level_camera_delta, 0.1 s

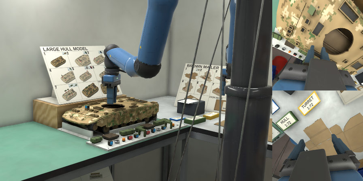R 494 291 1763, 0 100 0, 91 0 41, 94. L -105 313 1574, 0 100 0, 31 0 95, 25. Base. Camera 444, 0 16 99, 100 -3 0

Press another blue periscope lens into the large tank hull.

R500500500 L552511501500469499500 B500500500
